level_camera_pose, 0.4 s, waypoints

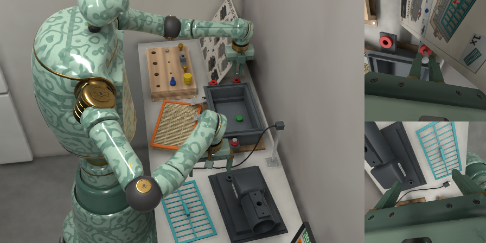R 78 1178 928, 1 100 0, -99 1 -13, 110. L 220 1257 1510, -1 100 0, 99 1 12, 16. Base. Camera 1397, -1 72 70, 100 1 0
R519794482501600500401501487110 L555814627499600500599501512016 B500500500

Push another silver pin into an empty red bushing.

L555820628499600499599501512000
